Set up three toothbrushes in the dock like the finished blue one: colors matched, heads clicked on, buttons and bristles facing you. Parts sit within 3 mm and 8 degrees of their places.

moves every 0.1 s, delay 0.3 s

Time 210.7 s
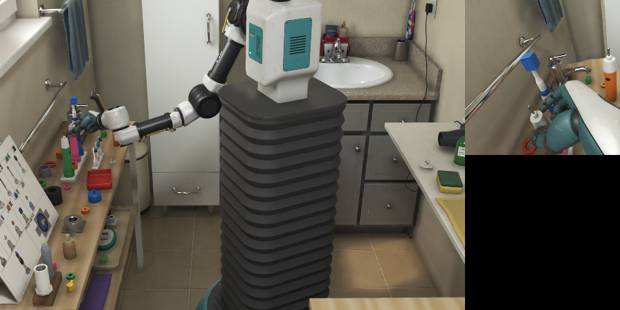C526 R362722754414550497496500600020t515522624i515571626m507543572r490541561l478540556e480694751

R530480511501502486500l500500501
R524485520501502483500r500499501
R518491529500503482500
R515494535500503483500
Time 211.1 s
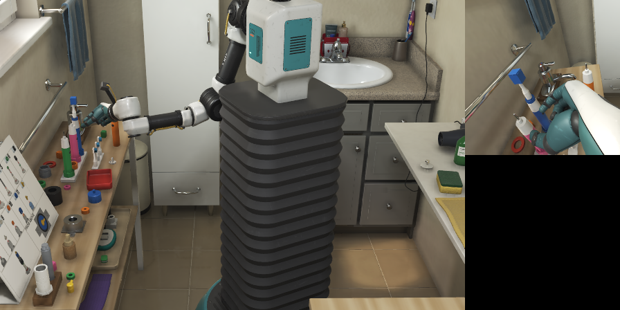C526 R376714756419559498498500600020t515522624i515571626m507543574r490541565l478539559e491698755

R514495536500503483500
R514495536500503482500
R514495536500503482500
R514495536500502483500
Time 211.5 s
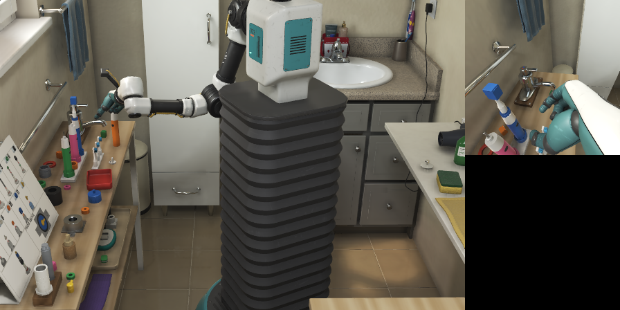C526 R384711769437577501502500600020t515522624i515571626m507543574r490540566l478539560e488696767

R514495535499502483500
R513495532499503485500
R510496526500502488500
R507497516500501492500
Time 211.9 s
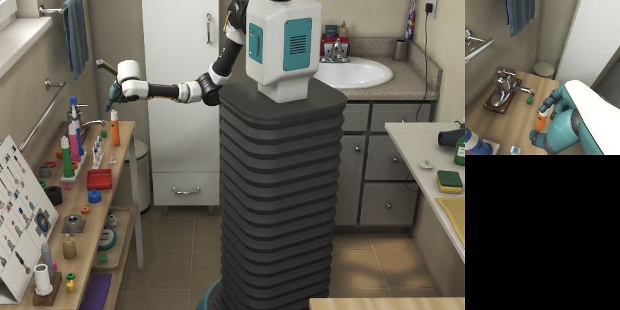C526 R391711785458591502505500600020t515522624i515571626m507543574r490540566l478539560e483689784

R503497506500501496500
R501498500
hold
hold
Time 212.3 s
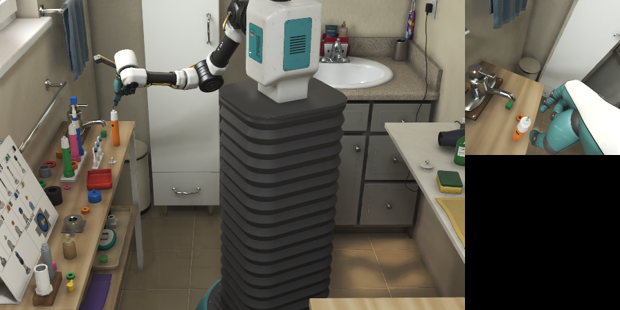C526 R395710795473596502508500600020t515522624i515571626m507543574r490540566l478539560e481684792

hold
hold
R500499499
hold
hold
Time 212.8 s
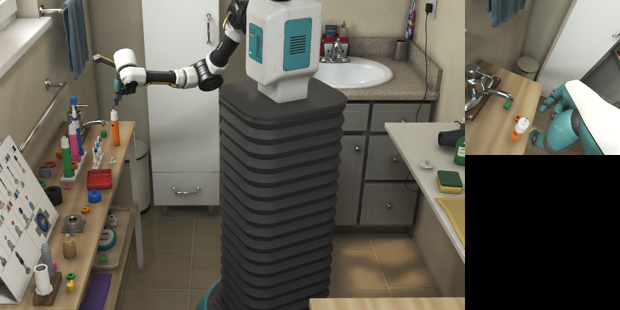C526 R395710795474596502508500600020t515522624i515571626m507543574r490540566l478539560e481684792

hold
R496508499t500496500i500504500
R491519500500499499500
R490526500t500497500
R491527500
R493523500
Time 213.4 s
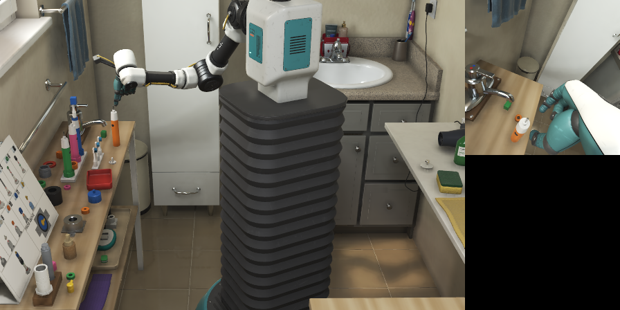C526 R395712795474596502508500600021t515522624i515571626m507543574r490540566l478539560e480685791

R496517499
R499508499
hold
hold
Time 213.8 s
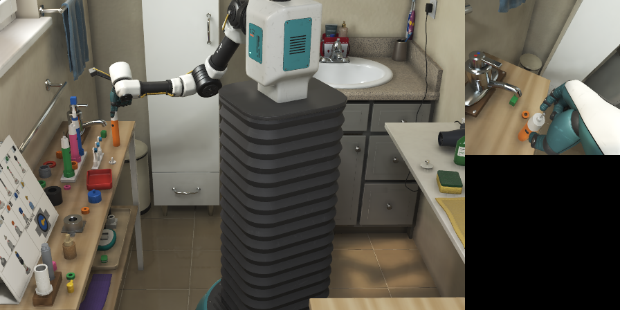C526 R390723795475597502507500600025t515519624i515575626m507543574r490540566l478539560e480688785

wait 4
R501497500
hold
hold
hold
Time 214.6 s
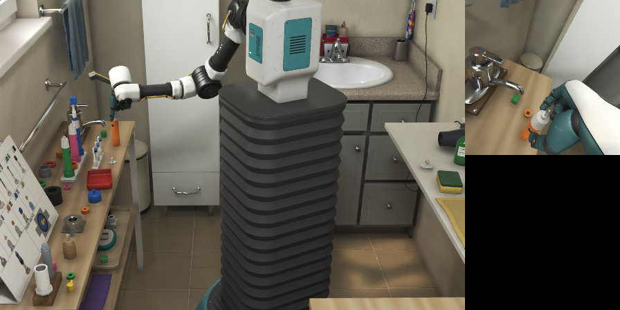C526 R390726795474597502507500600025t515519624i515575626m507543574r490540566l478539560e480688783

Rt500505500i500495500
hold
Rt500505500i500494500
Rt500504500i500494500
Rt500503500i500494500
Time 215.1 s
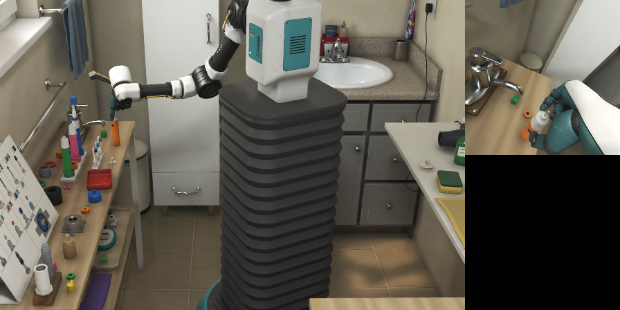C526 R390725795474597502507500600022t515521624i515572626m507543574r490540566l478539560e480688784

Rt500503500i500494500
Rt500504500i500494500
Rt500504500i500498499
Rt501509498i502490497m500500499r500500499l501500499
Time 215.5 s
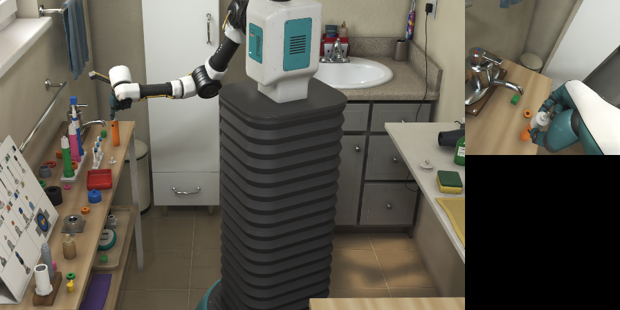C526 R390725795474597502507500600013t515526624i515565626m507543574r490540566l478539560e480688784

R500499499t502519494i504480492m500500497r500500497l501500497
Rt503527490i505472488
Rm500500497r500500497l501500497
R502492499500498500500t503526490i504472488m500500497r500500497l501500498
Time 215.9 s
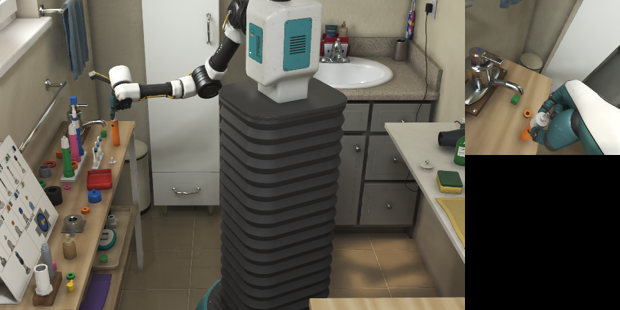C526 R390726795474597502507500600010t515528624i517563625m507543573r490540565l479539558e480688784

R504480499500494501500m500500497l500500498
R506467500500487501500m500500497r500500497l500500498
R510456501500478500500
R510454496500471500500m500500497r500501497l500501498
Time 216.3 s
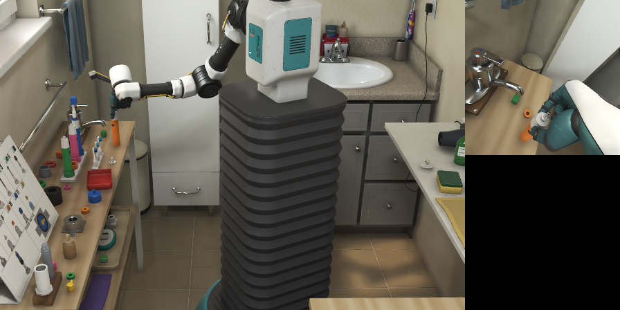C526 R390724795474597501505500600009t515529624i515562625m507543569r490540561l479539556e480688784

R506460486500469500500
R498471474500468499500m500500497l500501498
R488483462500468499500m500501498r499501498
R481492455500469500500
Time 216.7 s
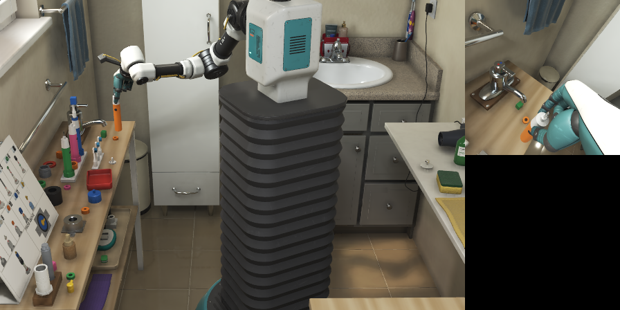C526 R393707794474596493471500596009t515529624i515562625m507543566r490540558l479540553e485677805

R478496452500469500500
R478498452500469500500m500501499r500502499l500501499
R478498452500470501500
R479499454500470501500
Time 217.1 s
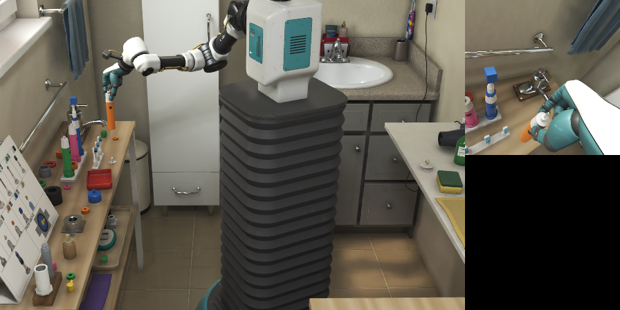C526 R388701778481597482431500573009t515529624i515562625m507544564r490541556l478541552e484672809

R479499454500469500500
R477503456500469500500
R475508462500469500500
R474516470500468500500
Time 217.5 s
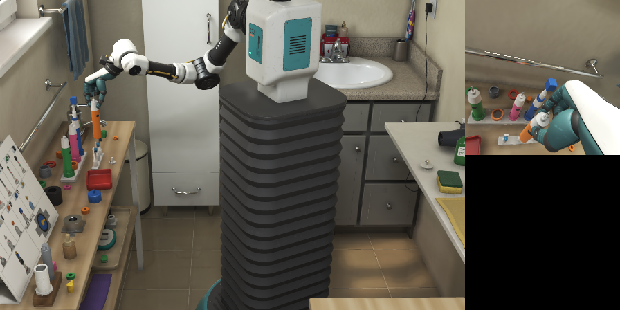C526 R379701757491597476406500534010t515529624i515562625m507545563r490543556l478542551e478683792

R472523479500468500500
R474525487499472501500
R478523494499478501500
R487517499500486500500
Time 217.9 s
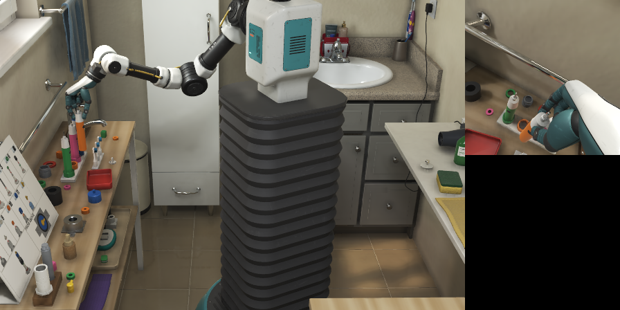C526 R368706742504597475401501488010t515529624i515562625m507545563r490543556l478542551e467683777

R496507500500493500500
hold
hold
R502498501
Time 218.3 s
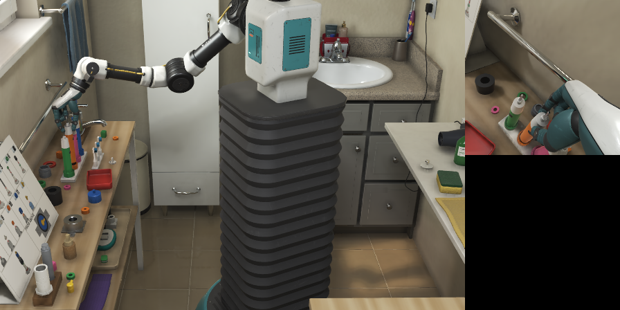C526 R360716739511596476409500460010t515529624i515562625m507545563r490543556l478542551e456676769

hold
hold
R501498500
R502498500
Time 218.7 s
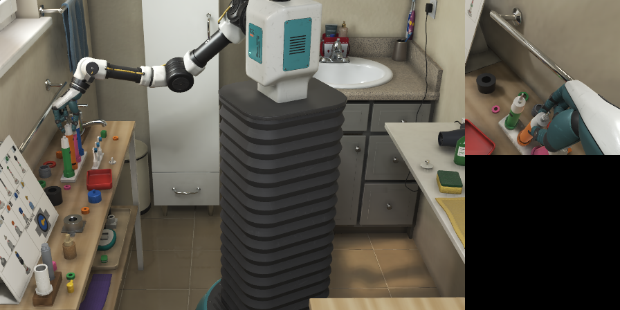C526 R360716740511597476409500459010t515529624i515562625m507545563r490543556l478542551e456676769

hold
hold
hold
R500499501500501501500
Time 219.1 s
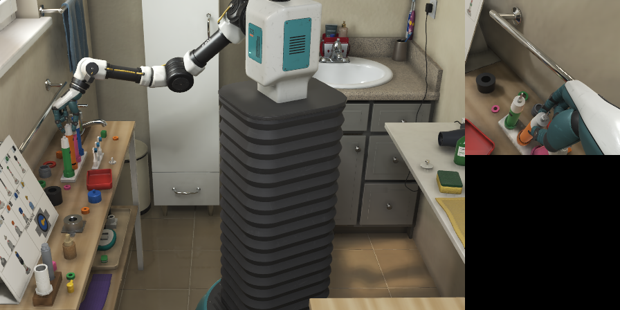C526 R360716740511597476409500460010t515529624i515562625m507545563r490543556l478542551e457677769

R500500501499502501500
hold
R501499500
R501501500
R501503499
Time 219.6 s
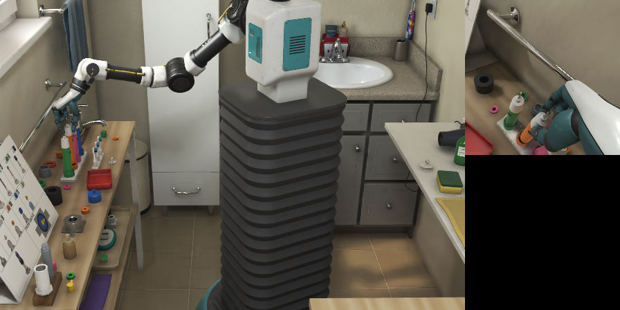C526 R360717740510596475408499461010t515529624i515562625m507545563r490543556l478542551e457677770

R502505499
R502506500
R502506500
R501505499
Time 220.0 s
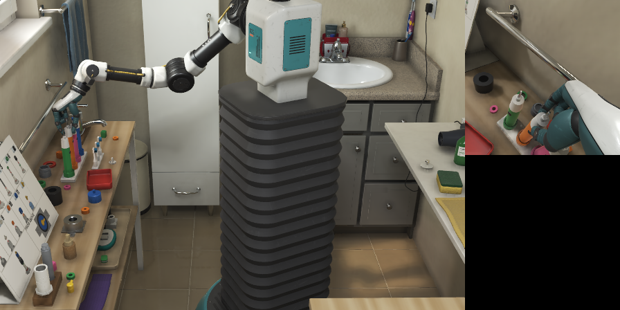C526 R360719740509596475408499461010t515529624i515562625m507545563r490543556l478542551e457677769

R501503499
hold
hold
Rt502520493i504479492
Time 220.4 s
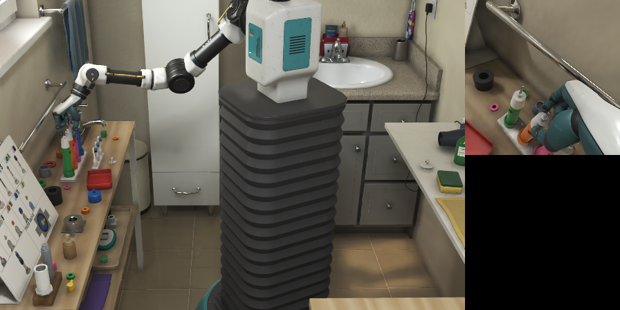C526 R360722740510596475408499461010t515529624i515562625m507545563r490543556l478542551e457677769

Rt500507498i501493498
Rt500499500i499501500
Rt500497500i499503500
Rt500495500i499505500
Rt500495500i500507500m500498503r500498504l500499504
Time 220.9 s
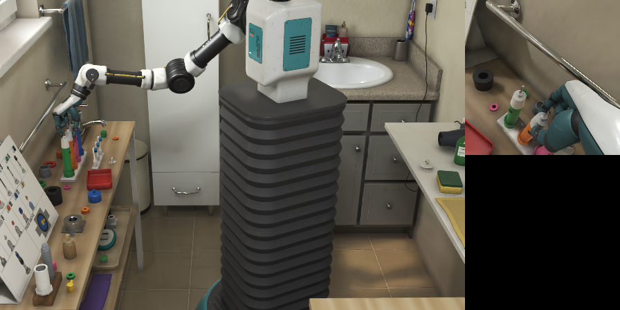C526 R360722740509596475408499461011t515528624i516562625m507545563r490543556l478542551e457677769

Rt500497501m500499504r500499504l500499503
Rt500500501i500503500m499499509r500498507l501498505
R501496500t500501500m499499507r500499504l500500503
R500486503m499500506r500500503l500500503
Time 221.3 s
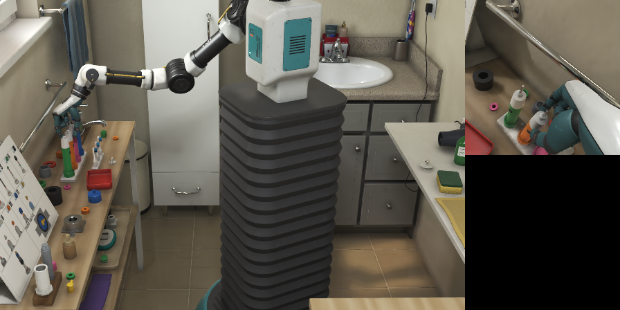C526 R360722740510596475408499461018t515523624i515568625m507545564r490543557l478541551e457677769

R500474505i500499500m500500502r500500502l500500503
R501465505501499500500m500501502r500500502l501500502
R506463500502497501500r500500502
R517473486506493503500r500500502l501500501
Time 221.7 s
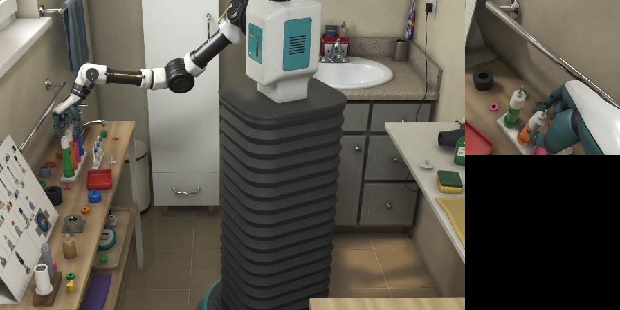C526 R360720741510596475408499461019t515523624i515571626m506543572r490541563l478540556e457677769

R529488472509489504500
R530500467510487505500r500499501l500499501
R524507470510486506500
R516515474509486506500
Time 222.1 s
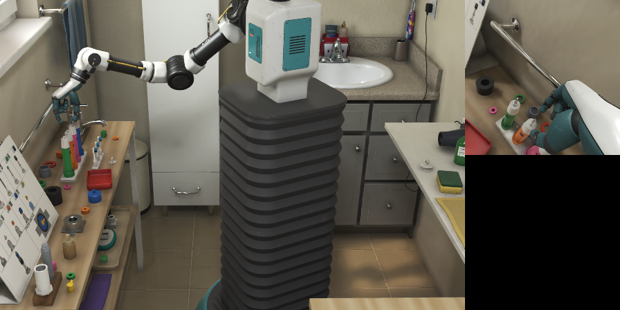C526 R362707740508598480410499457019t515523624i515570626m506544574r490541565l479540559e457676772

R512520477508486506500
R509524478508486507500
R508528478508487507500
R505535477509489508500
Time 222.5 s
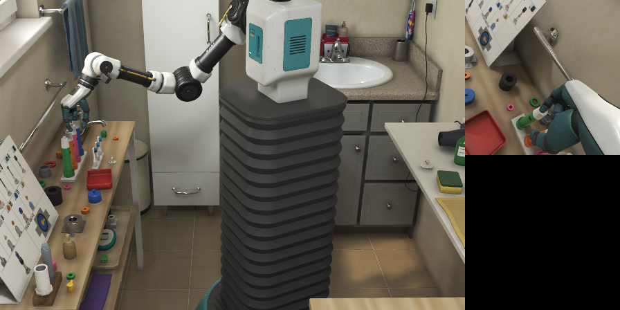C526 R372711727501600497422499437019t515523624i515570626m506544574r490540566l478539560e465685761

R501540477508492509500
R495543480507498508500
R490543484506504506500
R489536488504506505500
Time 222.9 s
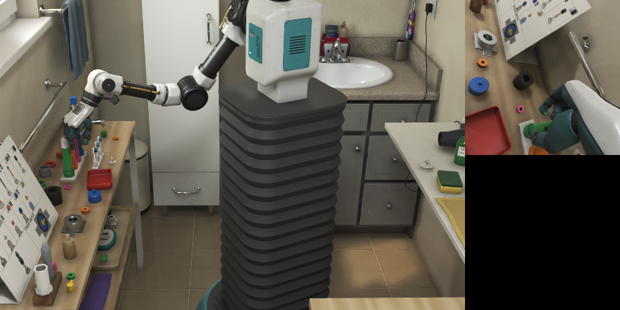C526 R374726718490599509435500424019t515523624i515570626m506544574r490540566l478539560e470689750

R491527492503505504500
R495514496
R499503498500502501500
hold
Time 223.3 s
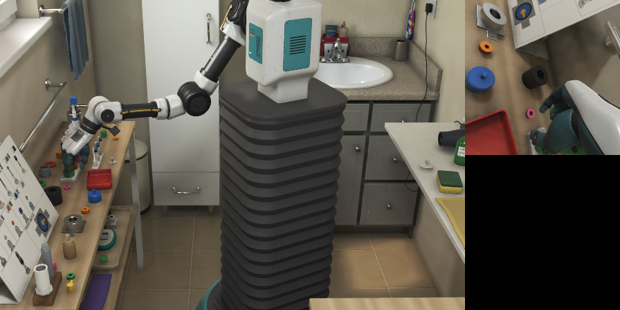C526 R370743712483597517432501427019t515523624i515570626m506544574r490540566l478539560e470688740

hold
hold
hold
R498508504
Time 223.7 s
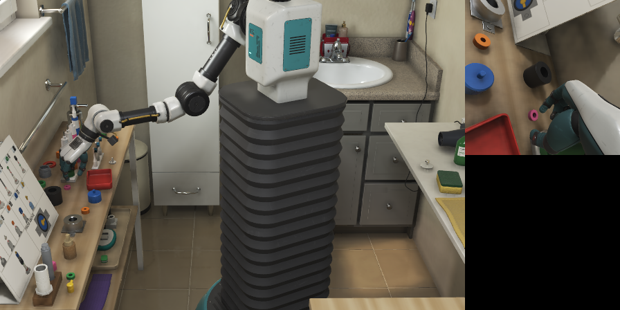C526 R369746711482597518430500429019t515523624i515570626m506544574r490540566l478539560e469687739

R495517507500500501500
R495518506
R497513504
R499506502
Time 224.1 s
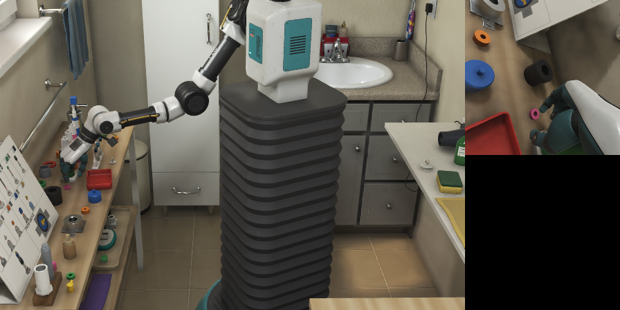C526 R368749712482597518430500429019t515523624i515570626m506544574r490540566l478539560e469687739

hold
hold
R503502495
R504502491
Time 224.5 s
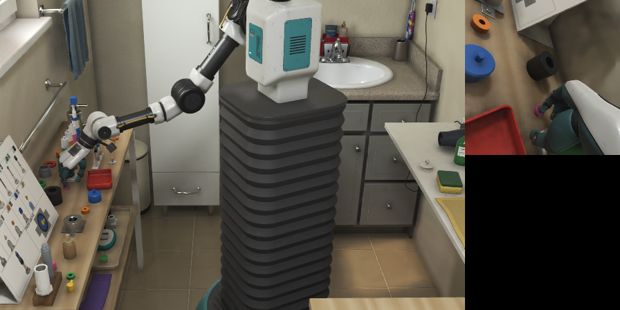C526 R366753714481597518430499429019t515523624i515570625m506544574r490540566l478539560e466685739

R505501488i500501500
R505501487
R505501487
R505501488i500502500
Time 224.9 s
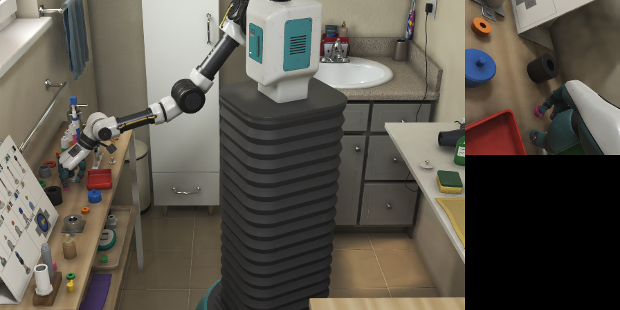C526 R366753711480596518430499429018t515523624i515569625m506544574r490540566l478539560e466684737

R504500492
R503498496i501502501
R503493500
R502490500
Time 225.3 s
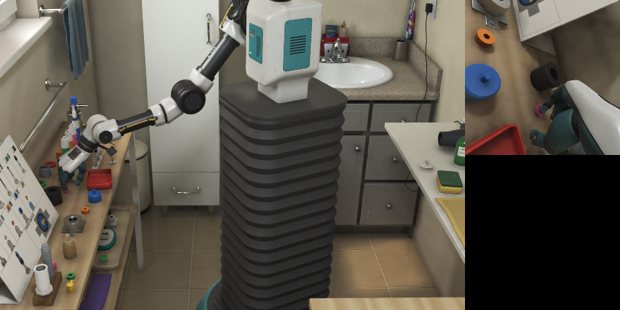C526 R367753707481597518430499429018t515523624i515570625m506544574r490540566l478539560e466684734

R501491500
Ri499499499
hold
hold
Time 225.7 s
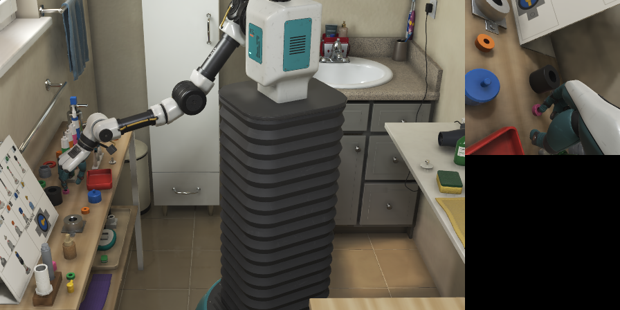C526 R368751706481597518430500429019t515523624i516571626m506544574r490540566l478539560e467685735

hold
hold
hold
R501497499
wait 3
R504487497t500499500i500501500
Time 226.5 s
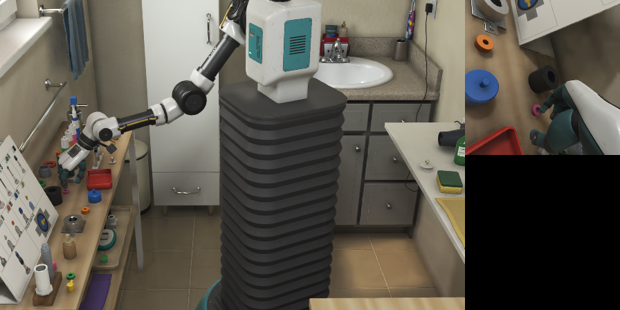C526 R368751706481597518430500429019t515523624i515570625m506544574r490540566l478539560e467685735

R507476494
R506471495
R504473498
R502482499
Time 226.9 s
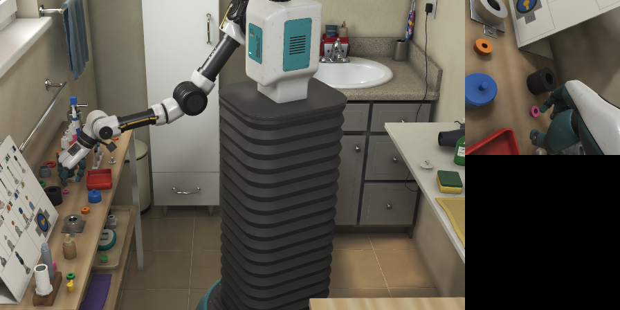C526 R369746705481597518430500429020t515523624i515571625m506544574r490540566l478539560e469686735

hold
hold
hold
hold
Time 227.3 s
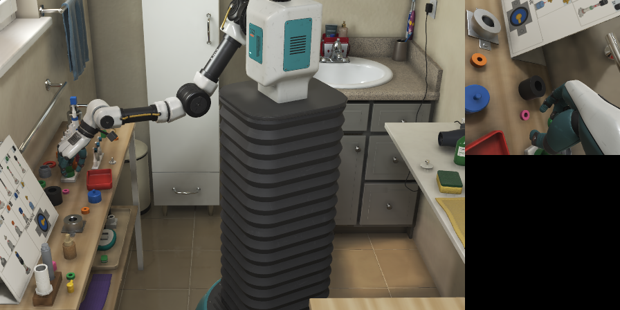C526 R369739705481597518430500429020t515522624i515571625m506544574r490540566l478539560e470687735

Rt500496501i500505501
Rt500486502i500514502
Rt500475501i500526501
Rt500473499i500525499
Rt500479497i500519497
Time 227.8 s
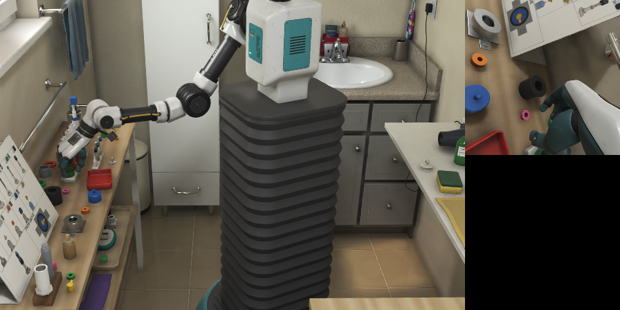C526 R369739705481597518430500429024t515520625i515574626m506544574r490540566l478539560e470687735

hold
hold
hold
hold
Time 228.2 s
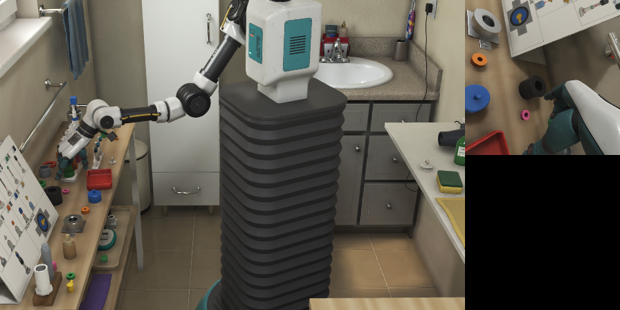C526 R369739705481597518430500429069t515490624i515604624m506544574r490540566l478539560e470687735

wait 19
R508493509500502500500t500509501i500491502
R516489520499505499500t500515501i500483498
R523486532498508498500t500514499i500484497
R526485540497512497500t500511494i500487489
R524487545495516496500t501511487i501488485
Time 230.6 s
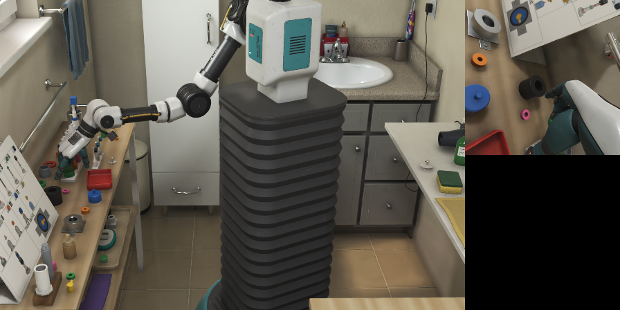C526 R371738707482597518428500430063t515493624i515600625m506544574r490540566l478539560e474690739

R519489548493519495500t501511484i501489487
R513493551490522495500t501511488i501491493
R509496553488526495500t500505494i500498498
R506499555487528495500t500503498i500497500
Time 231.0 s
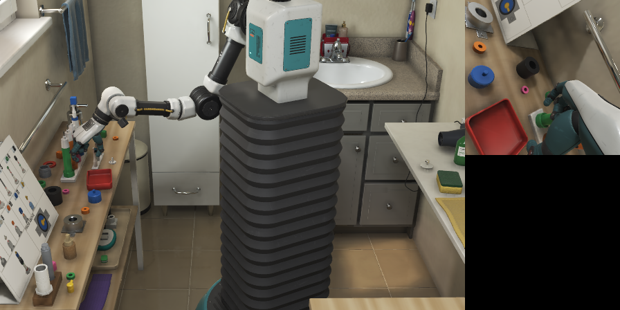C526 R380733722488598516418499443038t515509619i515581614m506544574r490540566l478539560e481695750

R503501555486529496500i500499500
R503501555486529498500t500506498i501494498m500500498r500500498l500500499
R504501555486529500500t500501500i500498500m500499500r500501500l501500500
R504501554485529502500t501506499i501493498m500500498r500501498l501500498
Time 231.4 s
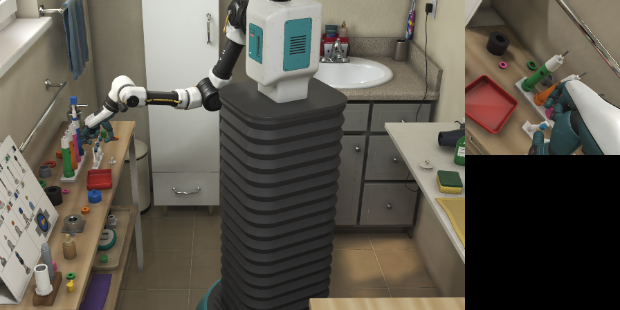C526 R385732748500600498402499481025t516519607i517573608m506544574r490540566l478539560e486692779

R504501554485529503500t501500501i500502501m500500501r500500501l500500501
R505502555486529505500
R505503553488529506500l500500501
R505508551491529505500
